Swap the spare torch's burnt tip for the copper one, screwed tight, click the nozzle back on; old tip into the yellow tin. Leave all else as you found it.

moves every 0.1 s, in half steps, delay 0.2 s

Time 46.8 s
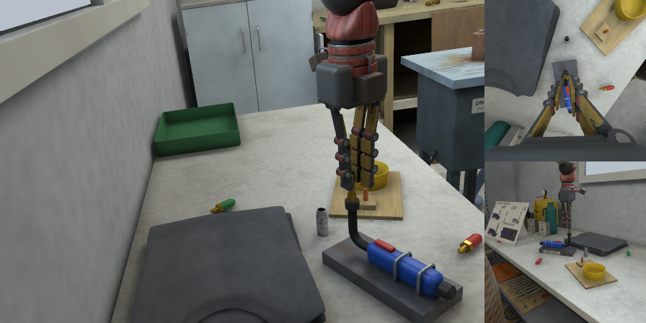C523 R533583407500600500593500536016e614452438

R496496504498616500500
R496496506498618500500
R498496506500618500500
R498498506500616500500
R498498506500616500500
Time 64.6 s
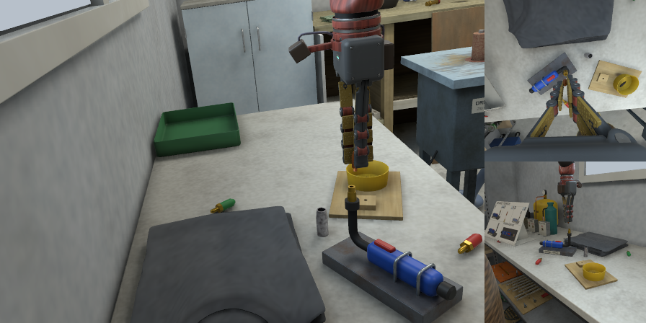C523 R536575408500600500500500600007e615443439

hold
hold
hold
R500496504
hold
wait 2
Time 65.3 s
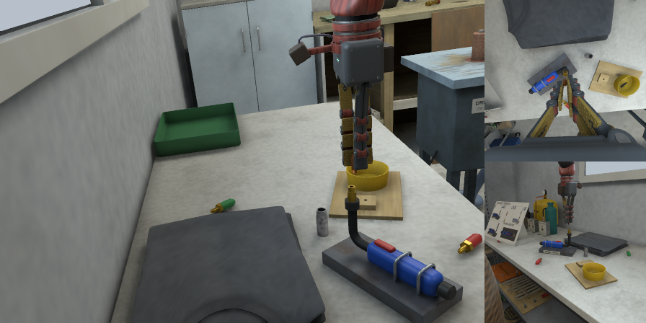C523 R536576408500600500500500600007e615443439

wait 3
R498514502
R494530502
R496530502
R498518502
R502508502
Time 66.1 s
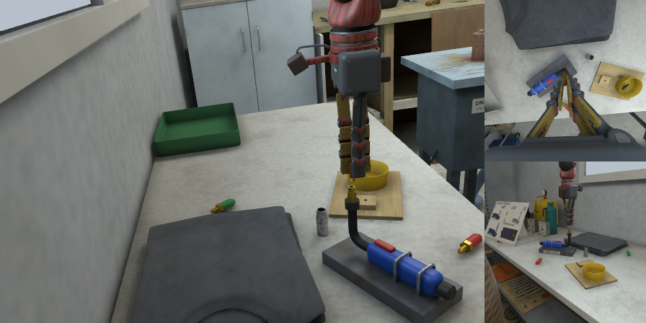C523 R535580408500600500500500600007e613446438

R504506502
hold
R502502502
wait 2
R502502500500524500500
R502502498500552500500
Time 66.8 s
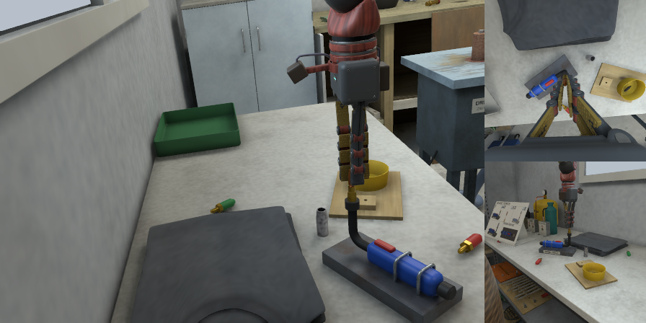C523 R534583409500600500500500600007e611447438

R500502496500582500500
R498502496500604500500
R496502496500616500500
R496502496500618500500
R494502498500618500500
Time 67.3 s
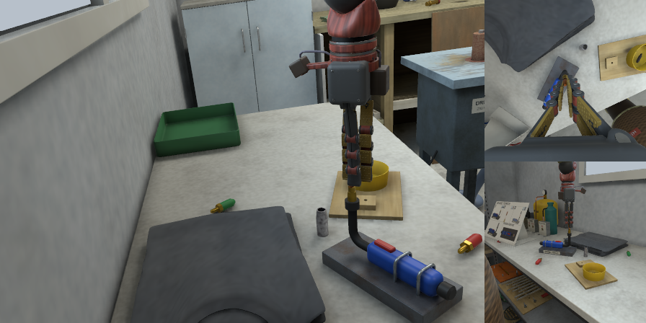C523 R534583408500600500553500585007e611448437

R494502500500618500500
R494502500500618502500
R494502502500618502500
R494502504500618502500
R494502506500618502500
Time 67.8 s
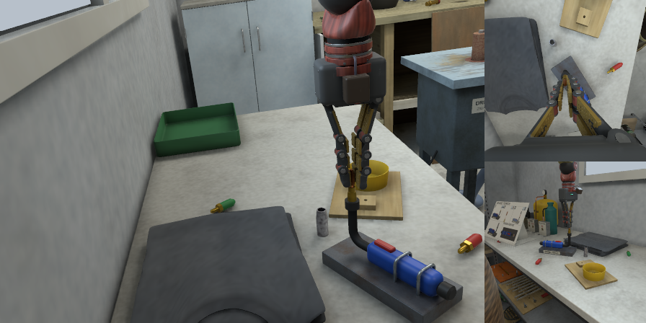C523 R533583407500600500600500492007e610449437

R496502508500618502500
R496502508500618502500
R498500508500618502500
R500500510500618502500
R502500510500618502500
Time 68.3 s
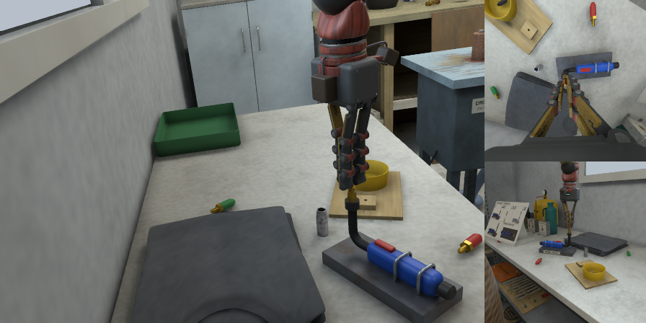C523 R531583408501600500539500408007e609450437

R502498510500618502500
R504498508500618502500
R506496508502618502500
R508496506502620500500
R508494504500618500500
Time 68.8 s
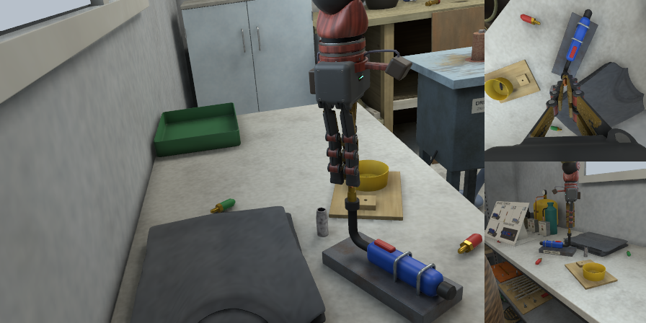C523 R531583410500600499436500423007e610449438

R508494504500616500500
R508492502500614500500
R508492500500594500500
R506492500500566500500
R504490502500536500500
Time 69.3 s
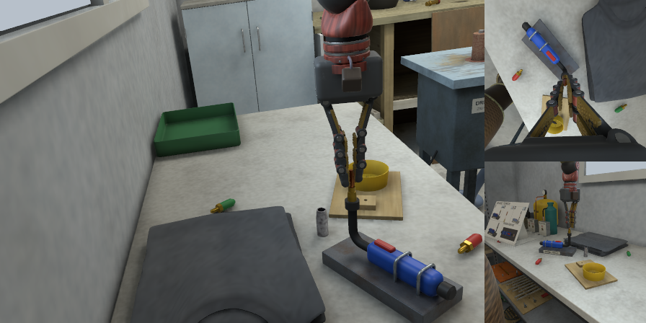C523 R533583410500600500402500521007e611448439

hold
hold
hold
R502496502
hold
hold
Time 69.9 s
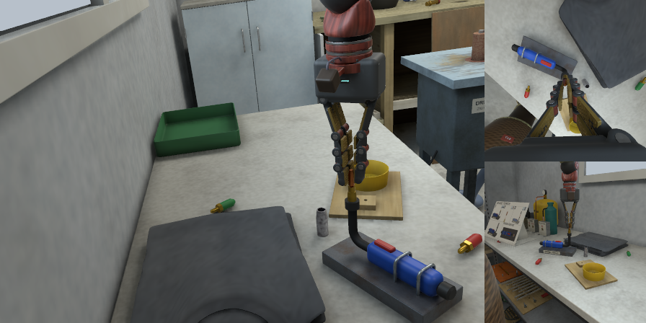C523 R533583410500600500413500550007e612448439

R502496502500500500500
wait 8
R502496502500500500510
R502496502500500500509
hold
hold
hold
hold
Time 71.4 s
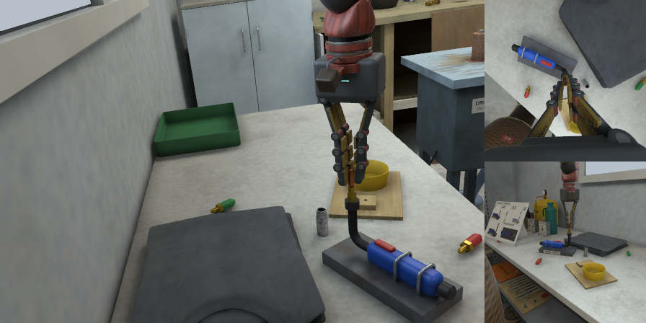C523 R533583410500600500413500550008e611448439

R502498500500498500500
R500496502500478500500
R498492504500452500500
R498492504500422500500
R496496502500398500500
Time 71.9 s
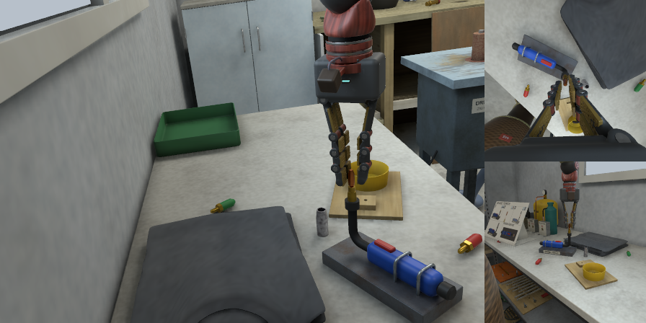C523 R534583410500600500412500548016e611448439

R496498500500386500500
R496498500500384500500
R496498498500384500500
R496496498500382500500
R498496496500382500500
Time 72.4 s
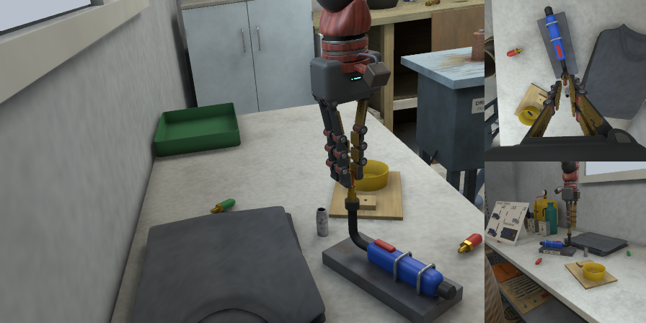C523 R532582410500600500410500456016e611449439

R500496496500384500500
R500498494500384500500
R500498494500382500500
R504498494500382500500
R506496496500384500500
